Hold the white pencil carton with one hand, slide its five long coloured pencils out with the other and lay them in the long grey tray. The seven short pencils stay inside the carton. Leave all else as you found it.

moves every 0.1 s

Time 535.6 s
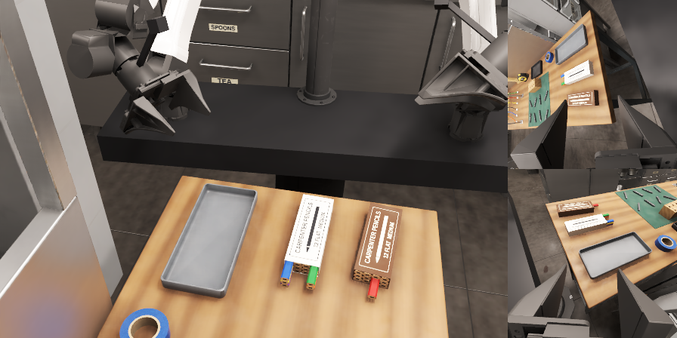C539 R475609415564553445434501425075 L565602416430567476522553582075

hold
R501500499498499502500 L499500499499501499500
R501500499496497505497 L498501498498501498500
R502501497491493511500 L495503496496503496500
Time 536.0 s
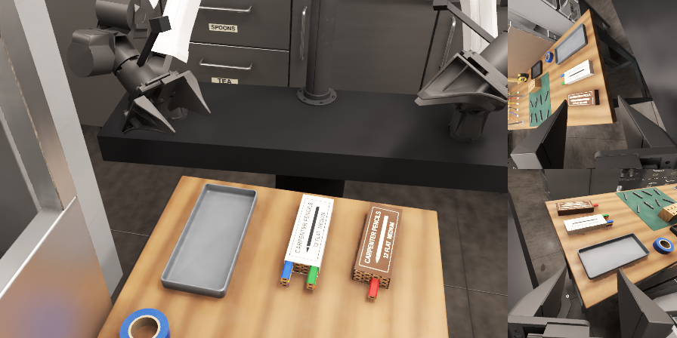C539 R475609414564554445436498423075 L564603416430568476523553582075

R504502495485488517494 L491504494494505494500
R505502493479485522500 L487506492491507491500
R506502493476482525496 L484507488488508488500
R508502493476481525500 L482507485486510485500
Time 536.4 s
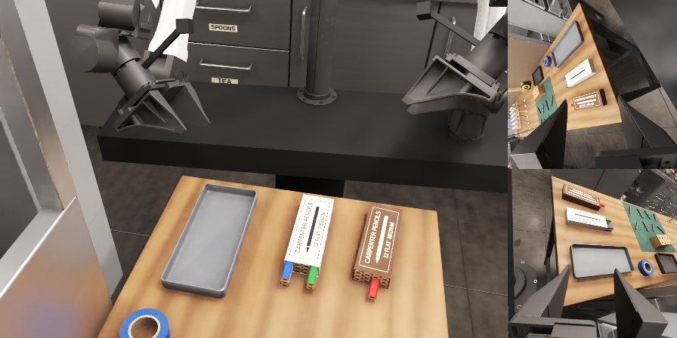C539 R477610413560556443457463418065 L560605413436573474537558573075

R509503493476480525497 L480507484485511484500
R509502493475480525500 L480507484485511484500
R508502493475479525497 L480509484485511484500
R507502493476478525500 L480509484485511484500
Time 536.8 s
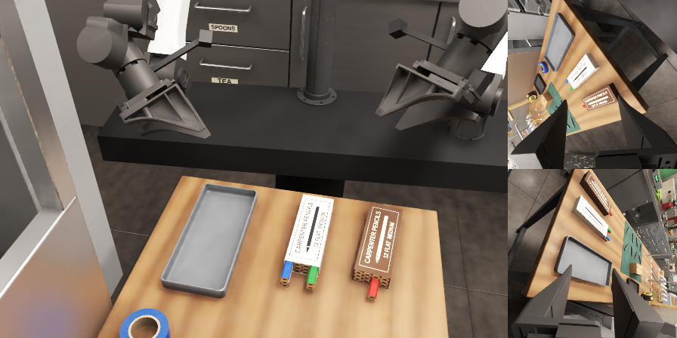C539 R481612410557556440503426433059 L552609407450580467563560550075

R507503493476478525497 L480508485484512484500
R507502493476477524500 L480507485484512484500
R507502493477476523497 L480507485484512484500
R506503493477476523500 L480508485484512484500
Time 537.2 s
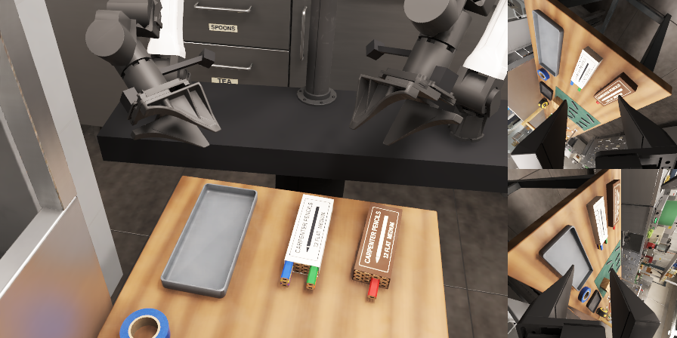C539 R483613408558556440541417462053 L545612402461582458579553530075

R505504493477475523497 L480508485484513484500
R505504493478474523500 L480508484485513483500
R504504492479473523497 L480507483485512484500
R504504493479473522500 L479508484485512484500
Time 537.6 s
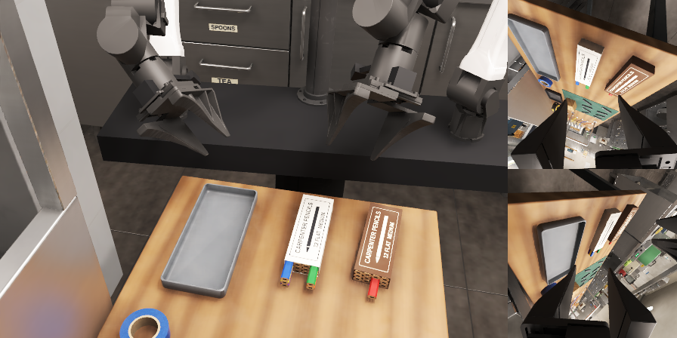C539 R485615405561557445573433511047 L537615395472579446594535503075

R504504493479472521497 L478508486484513484500
R504504493480471520500 L478509487485512484500
R503505493481470519497 L481510487487511485500
R504505493481469518500 L482512487489509488500
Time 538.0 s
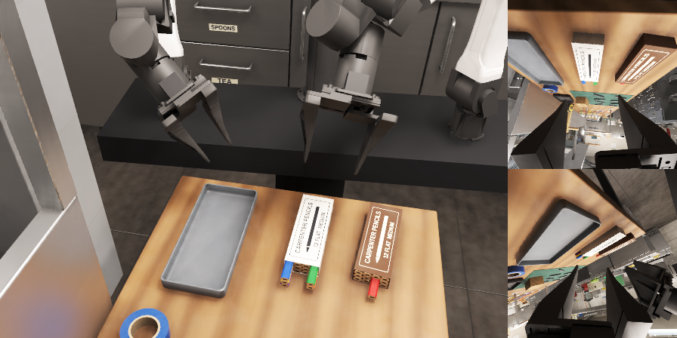C539 R487616403565560453575459551041 L530618391478574436598516485075

R506504493481468517500 L482513488491507491500
R507502493482469514500 L483513489493505493500
R506501494484470512497 L485512489495504495500
R505500496487475509500 L488510491496504496500
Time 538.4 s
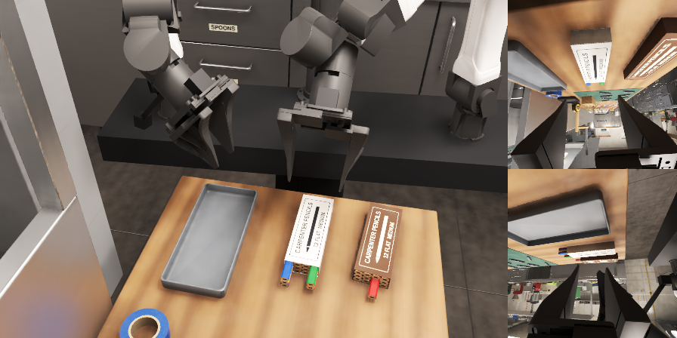C539 R489618400570565468547492588038 L523624386480569430597503476075

R504499497491483506500 L491508494497503497500
R503499499495490503500 L494505496
hold
hold
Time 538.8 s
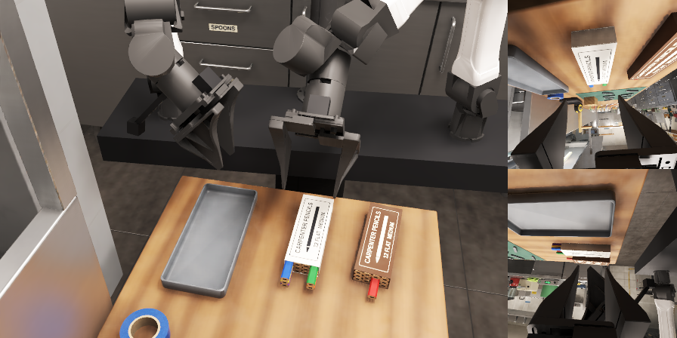C539 R489618400570566472537500593038 L522626385481568430597500474075

L499500500
L500504498
L500509496501500499500
L503517493503499499500
L506523490504498499500
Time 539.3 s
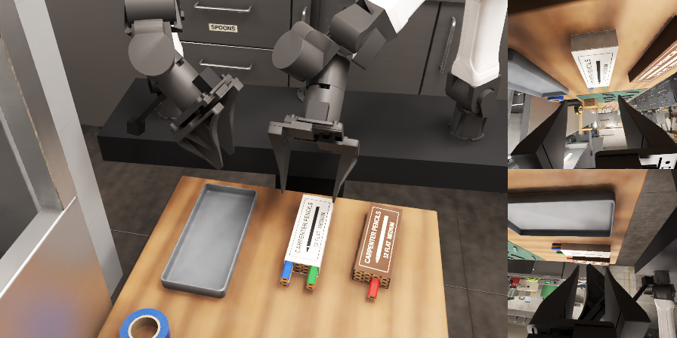C539 R489618400570566472537500593038 L522629383481569430597500474075

L505523490
L502520493
L500517495501500500500
L500516495
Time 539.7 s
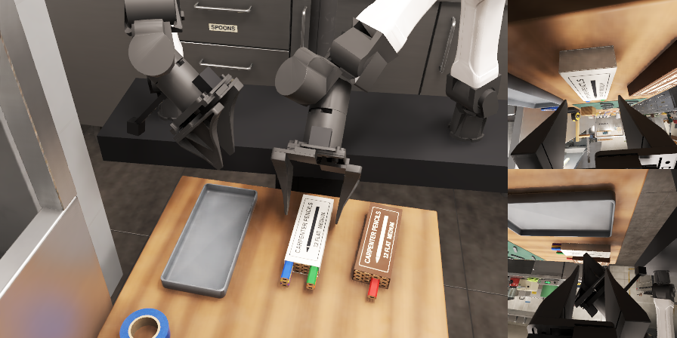C539 R489618400570566472537500593038 L523636380482571432597501476075

L500516495
L500517496
L499516497
L500513498
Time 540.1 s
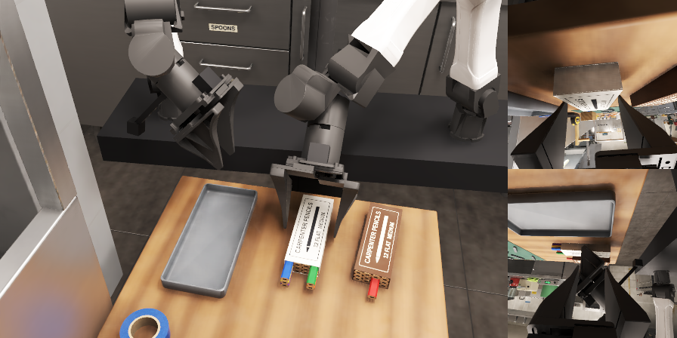C539 R489618400570566472537500593038 L523642378483571432597501476075

L500508498
hold
hold
L501503500500500499473
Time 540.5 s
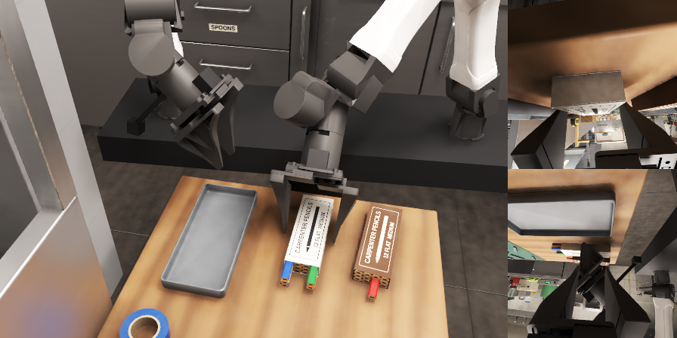C539 R489618400570566472537500593038 L523643378483571432597501476075

hold
L501502499
hold
hold
hold
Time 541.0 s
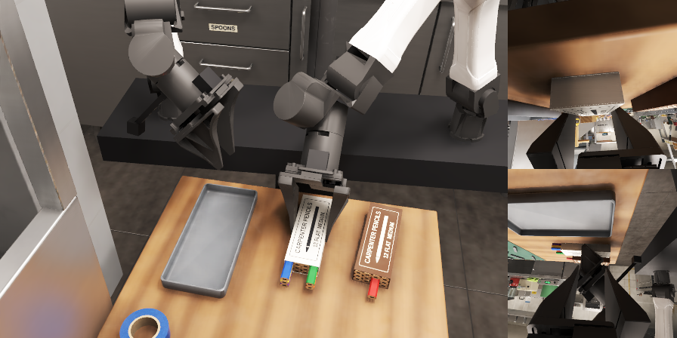C539 R489618400570566472537500593038 L523644378483571432597501476050

R503500500 L501496499500502500497
R505500499 L503489499500505500500
R507500498 L506478499500508500500
R509501496500500501500 L508468496499512502500
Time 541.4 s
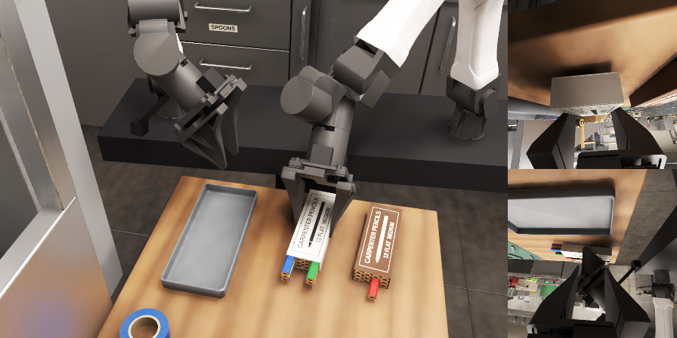C539 R491618400571565473536499593038 L525640379479573435595499469050

R512501494 L508468494498517503500
R515500491 L509476495498522504500
R519499490500499501500 L510485496498525503500
R522499489 L511488496498527503500
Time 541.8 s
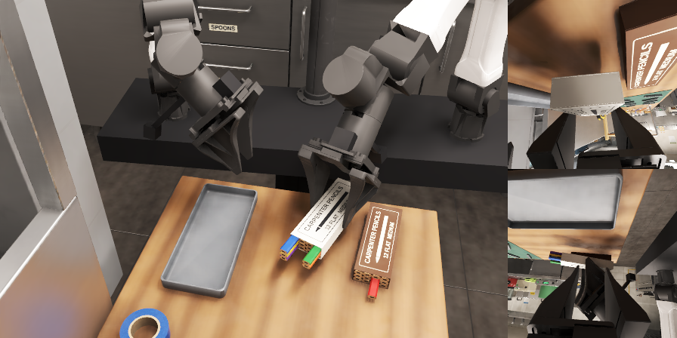C539 R498618397570566474536499593038 L530634378458572445581502441050

R524499488 L511489496498527504500
R524500487500500501500 L510488495497527505500
R524502486 L510489495497527505500
R525503486500500501500 L511489494497527505500
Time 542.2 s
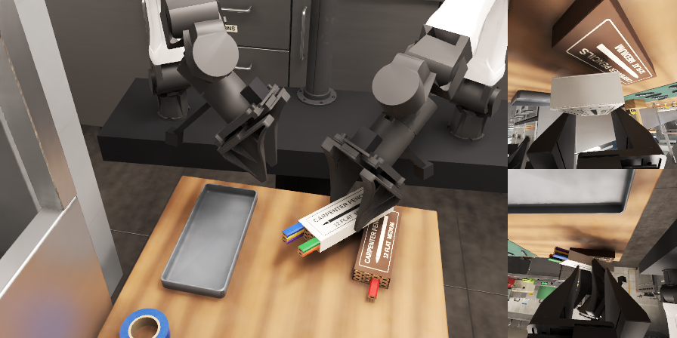C539 R507619392569567474535500594038 L535632377439571465554505416050

R525502487500499501500 L512490495498527504500
R525499488500499501500 L513489496497527504500
R525498488 L511489495497527505500
R524499489500500501500 L512491495498528505500
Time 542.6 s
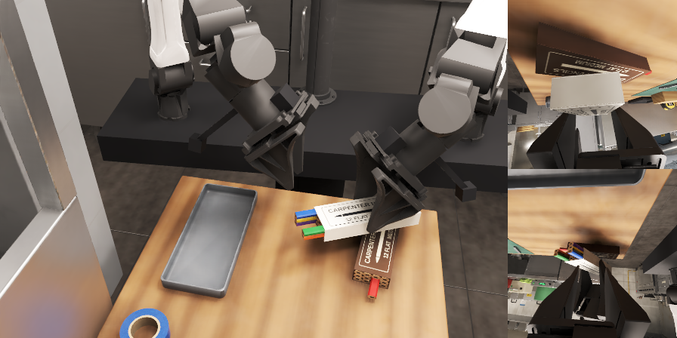C539 R517618388569568475535500594038 L541631378428569490520506402050

R521500490 L513492495498527504500
R518500491500500501500 L514492495498527504500
R514500492 L513492496498527505500
R511499493 L511493496498525505500
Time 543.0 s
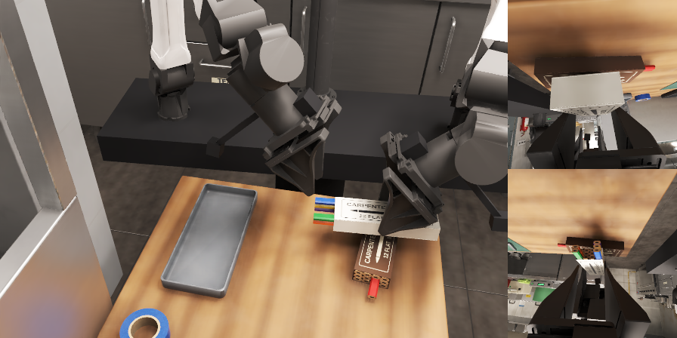C539 R523618385568569475535500594038 L547630377427567517483505402050

R508500495 L509494496499520504500
R505500497500499501500 L506495497499514503500
L502496497
hold
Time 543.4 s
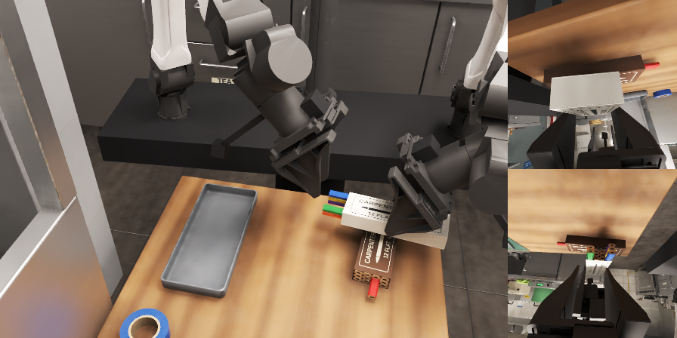C539 R524618384568569475534500594038 L550629377430566528467505406050

hold
R503507498499500499496
R505513496498500497489
R506519495497500496500
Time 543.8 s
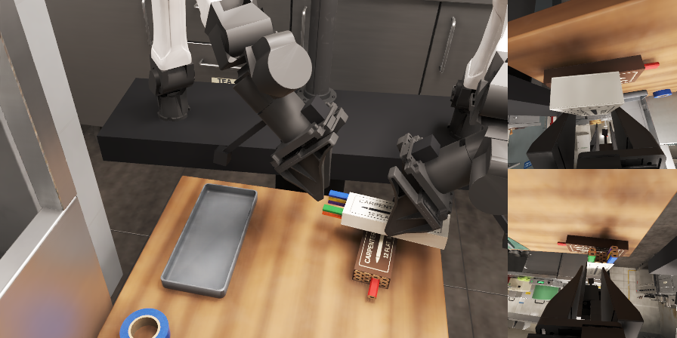C539 R525620383569567474534501594027 L550629377430566528467505406050

R509522496497500496496
R510520495
R510517496
R510513497
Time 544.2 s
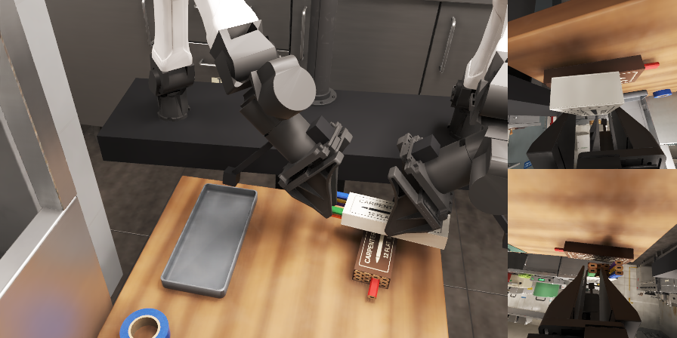C539 R529628381571564472534503594023 L550629377430566528467505406050

R509511498
R506507498
R503504498500500500497
hold
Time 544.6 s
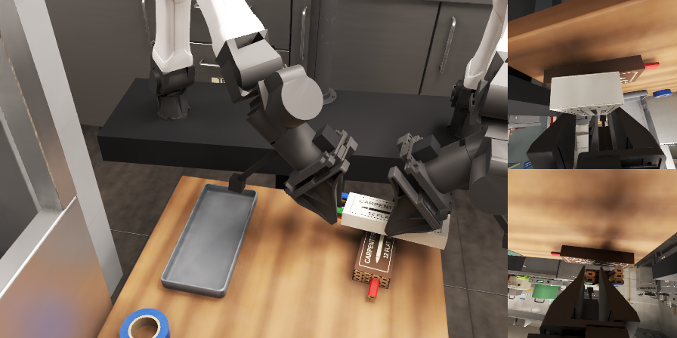C539 R531630380571564473534502594020 L550629377430566528467505406050

R502499499499500500488
hold
R502500500500500499497
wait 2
R498499502
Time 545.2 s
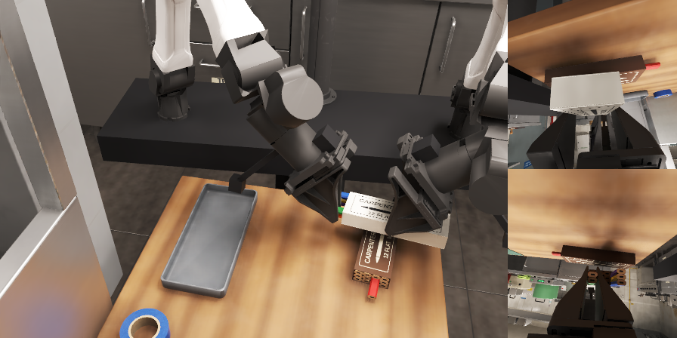C539 R531630380571564472534503594011 L550629377430566528467505406050

R491498503
R482499508
R472499510
R466499511
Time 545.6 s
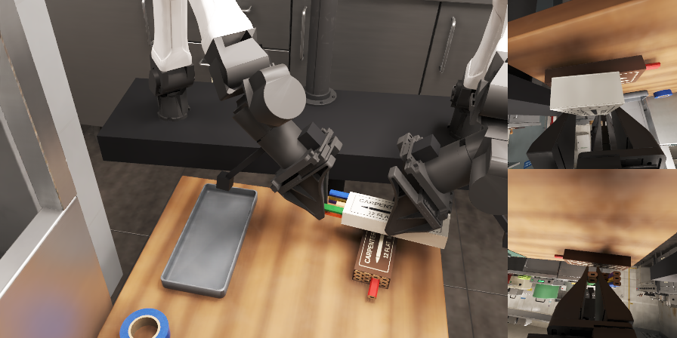C539 R524630382571564472534503594011 L550629377430566528467505406050

R464498511
R462499513500501500500
R461500514
R461500513
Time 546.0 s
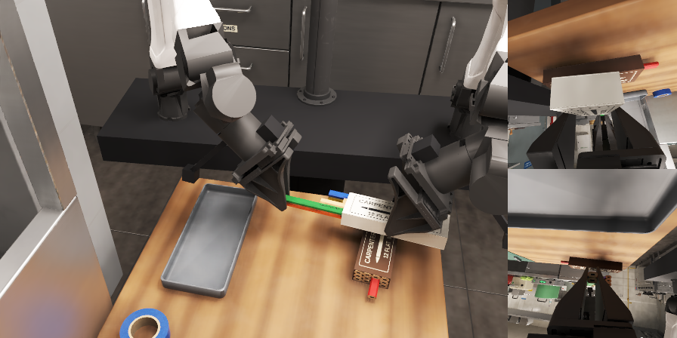C539 R510630387572564472535502594011 L550629377430566528467504406050

R462498512
R462498512 L498497498500500502500
R464499512499502500500
R474499509501506498500
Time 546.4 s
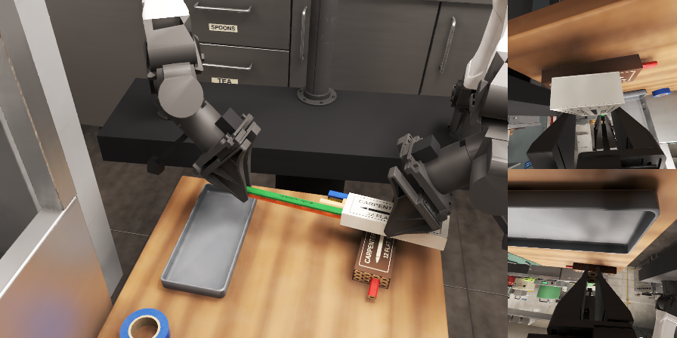C539 R495630392572564472535502594011 L550629376430566528466504406050

R486498506503512496500
R496497503505520493500
R500497502507527491500
R501497500507530489500
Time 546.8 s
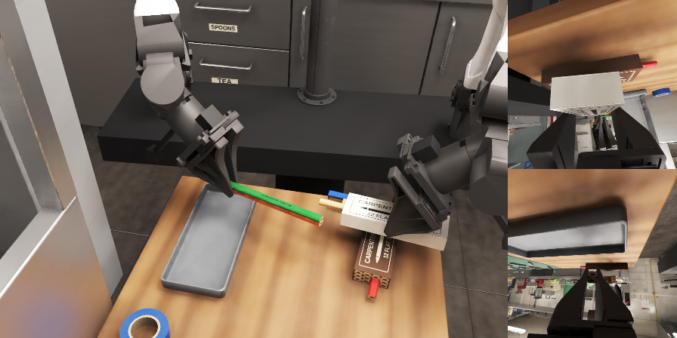C539 R492630394569561461553494585011 L550629376430566528466504406050

R503497500507531489500
R504496500508531489500
R504496500508531489500
R504496500507531489500
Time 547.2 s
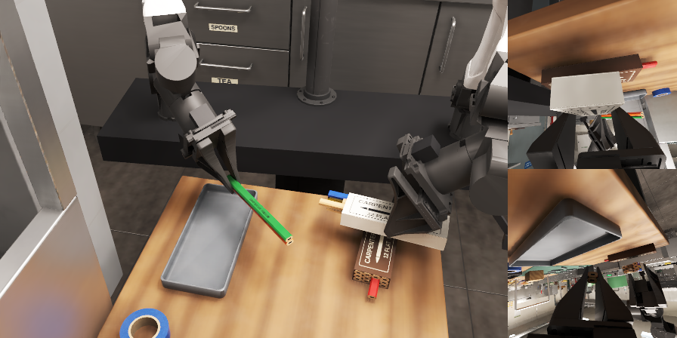C539 R493629394554557439583474549011 L550629376430566528466504406050

R504497501507531489500
R504497501508531488500
R503497500508530489500
R502497501507528490500
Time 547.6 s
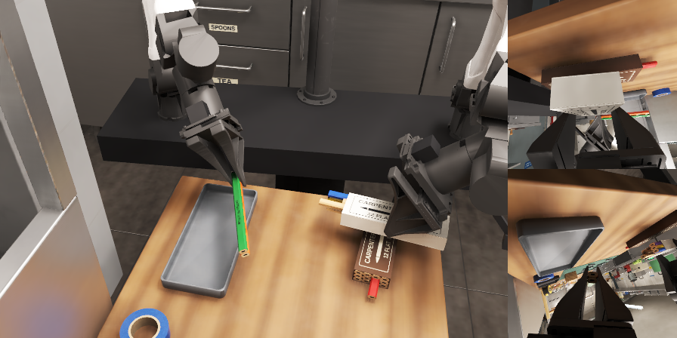C539 R494628395534559426590457507011 L550629376430566528466504406050

R502498501506524491500
R502497500503518493500
R502497499502511496500
R502496499500505498500
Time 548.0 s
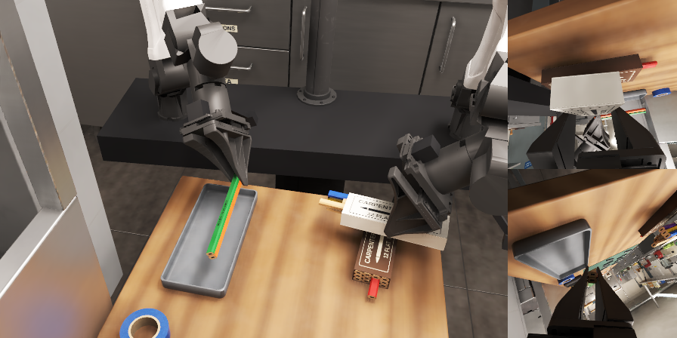C539 R495628395521561424585450483011 L550629376430566528466504406050

hold
hold
hold
R500504499500501500500 L496493500501500505500
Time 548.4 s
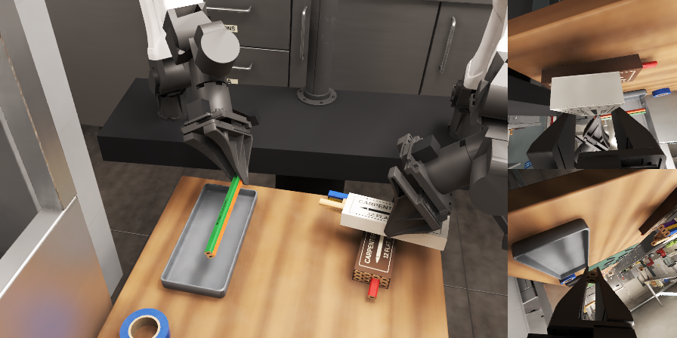C539 R495628395519561423584449480011 L550629376430566528466504406050

R498511499500501501500 L494488501502500509500
R496519500500500502500 L490480503503499514500
R496524501501500503500 L486474504505498520500
R498523500 L484469504505498524500
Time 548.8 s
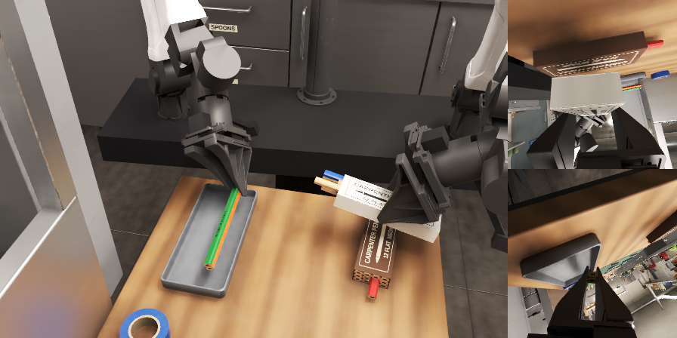C539 R494636396517563424585452479011 L546622378418549530467503406050

R499518499 L485466505505498525500
R499514499 L486465504505498525500
R499511500499500500509 L486466502505498523500
R499507499 L489473500504498519500
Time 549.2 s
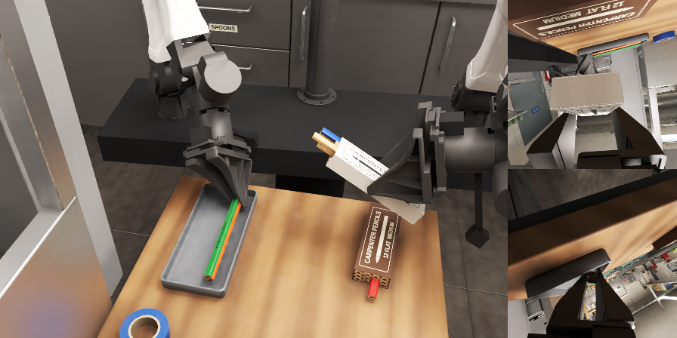C539 R494640395518561423585451480020 L541611380407520531468500405050

L493482499503498513500
L496490498
L498494497500499504500
hold
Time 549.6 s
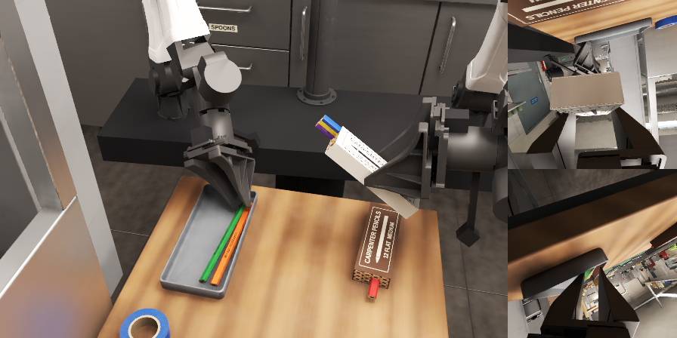C539 R494640395518561423585451481020 L540608380406513531469500405050

hold
L498495498500499502500
hold
hold
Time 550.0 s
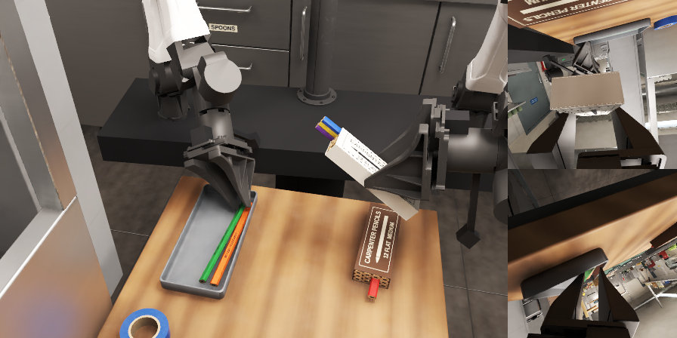C539 R494640395518561423585451481020 L540608380406513531469500405050

hold
R496499506501499502500 L501499498499499499500
R496493508501497503503 L503504497498500495500
R499484511500493504503 L506512497497501489500
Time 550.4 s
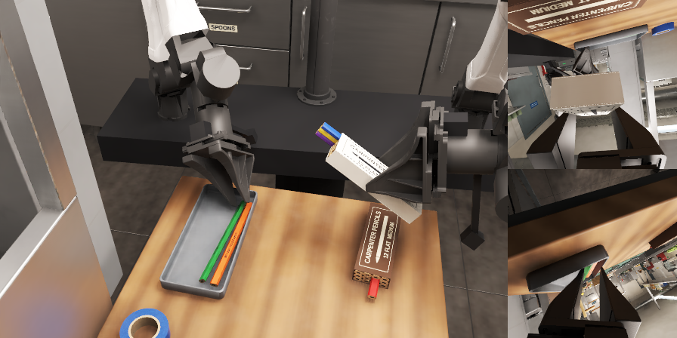C539 R494638397519562424586453483023 L541611379407519531468500405050

R504478510498489504500 L511519496495501484500
R513477503494480506500 L514523495493501480500
R523481496492471509505 L514525496493501478500
R531485492491466511500 L513524498494502478500
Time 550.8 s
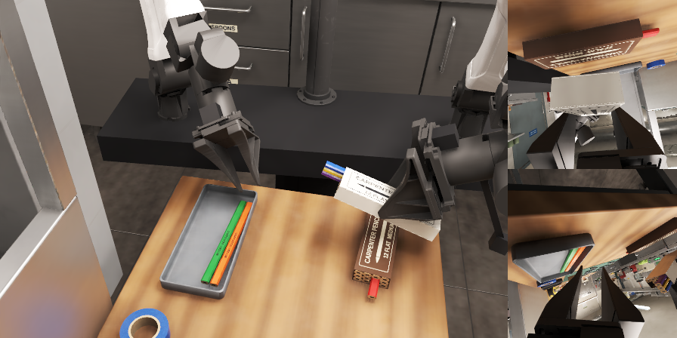C539 R499631397535559428591462513028 L546621377417547529468502405050

R535486490490464512503 L513523499495502480500
R536488490490463512500 L510517499496502484500
R534490490490463512503 L506511498497501490500
R532490491490462512500 L502505499498501495500
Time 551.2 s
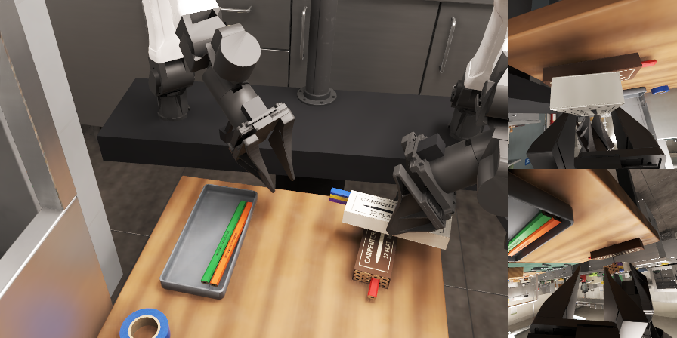C539 R511627394556558441581478555034 L550628376428564528466504406050

R531488492491462512500
R529489493492465511500
R526491494492469510503
R520495497494476508500
